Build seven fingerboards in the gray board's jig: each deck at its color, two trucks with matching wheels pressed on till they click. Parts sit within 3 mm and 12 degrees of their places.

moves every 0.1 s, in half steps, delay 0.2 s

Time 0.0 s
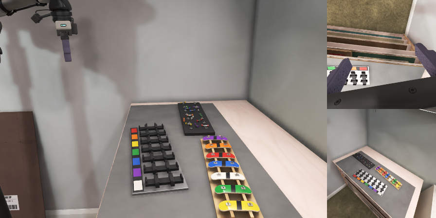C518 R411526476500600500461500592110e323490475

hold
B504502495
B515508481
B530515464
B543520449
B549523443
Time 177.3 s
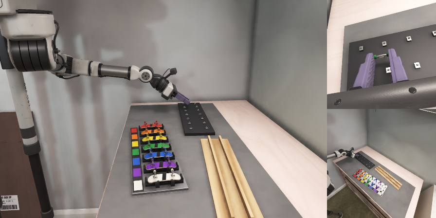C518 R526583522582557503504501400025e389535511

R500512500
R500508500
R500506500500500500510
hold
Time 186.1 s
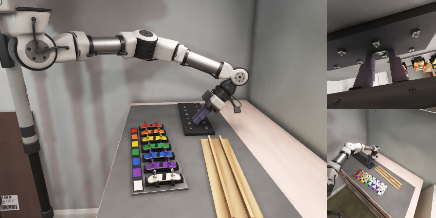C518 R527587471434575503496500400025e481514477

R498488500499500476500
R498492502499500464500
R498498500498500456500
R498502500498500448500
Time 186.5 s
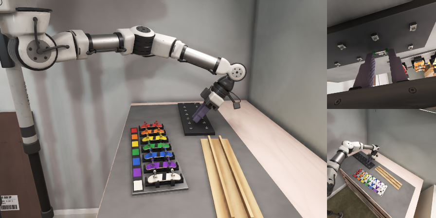C518 R527585471440580503496501400025e477510482

R500502500498500442500
R500502500498498440500
R500504500496500440500
R500504500496500440500
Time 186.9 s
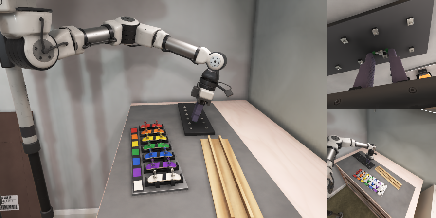C518 R526585471473596502496501400025e461501496

R500504500498500442500
R500502498498500446500
R502502498498502450500
R502504500496502458500
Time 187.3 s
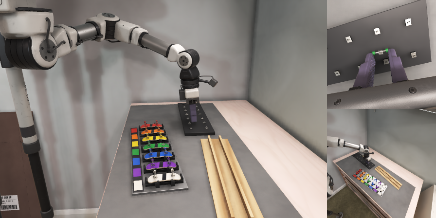C518 R526586471516599501497501400025e441497507

R500504500497500468500
R500506500499500482500
R500506500
R502506500
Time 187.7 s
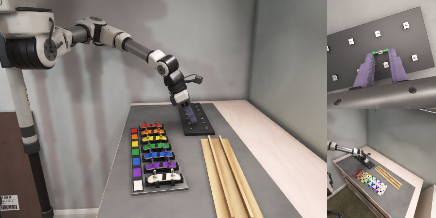C518 R527586471545589499496500400025e427501512

R500506500500500500510
hold
hold
hold
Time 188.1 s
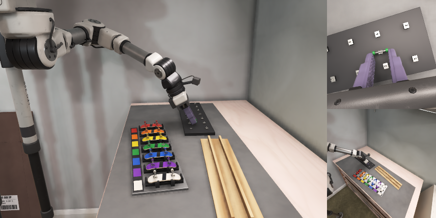C518 R527587471548588499496501400025e426503513

R500498500
R494488500
R488480500500500504500
R488480502501500518500
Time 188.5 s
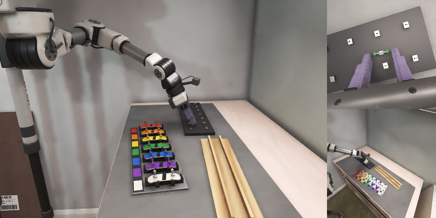C518 R526587471548588499496501400035e426503513

R492486502501498534500
R506488500502500544500
R516488497502500546500
R516492497502500546500
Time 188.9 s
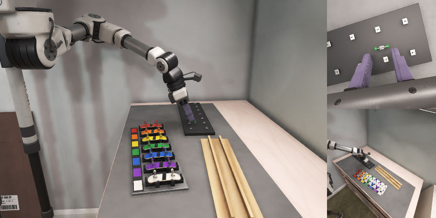C518 R524584471536593500497501400035e429497511

R510498498502500542500
R504500498501500526500
R502500500500500510500
hold
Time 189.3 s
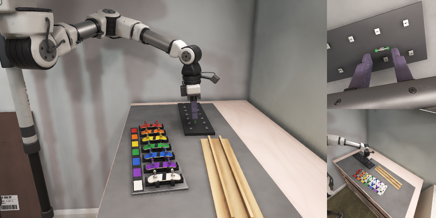C518 R527582471505600501496501400035e446494504

hold
R502510500500502500500
R504518500
R504524500500502500500
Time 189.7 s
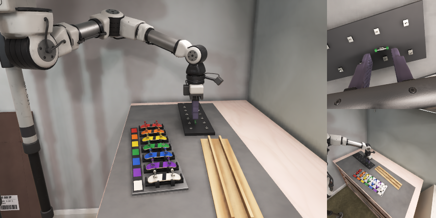C518 R527582471500600501496501400035e448495503

R502524500
R500520500
R500512500500500500466
R500506500
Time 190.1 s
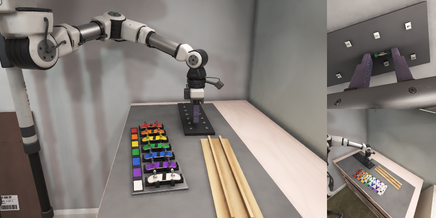C518 R528586471500600501495501400035e450497503

hold
hold
hold
hold
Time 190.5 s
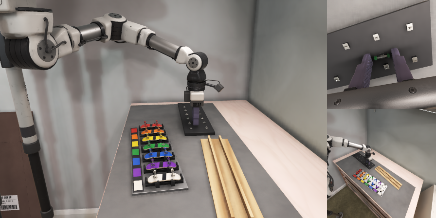C518 R528588471500600501495501400035e450498503

R500498500
R500490500
R498478498
R494460492500498500500
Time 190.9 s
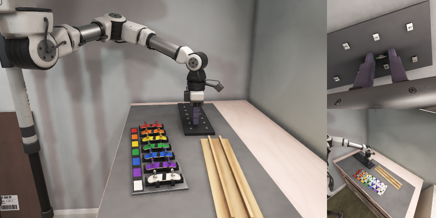C518 R528588471500600501495501400025e450498503

R487446479500496500500
R468450449500494500500
R451464420500492500500
R440482404500490500500
